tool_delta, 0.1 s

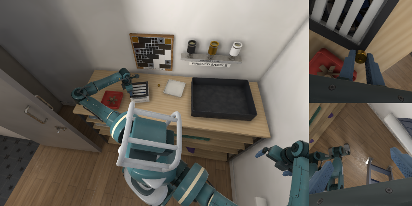R 484 772 144, 0 100 0, 75 0 -67, 110. L -251 923 705, -1 100 0, 36 1 -93, 20. Base. Camera 1055, -6 84 55, 100 7 0

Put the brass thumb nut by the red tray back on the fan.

R500500500 L498500504500500500480 B500500500
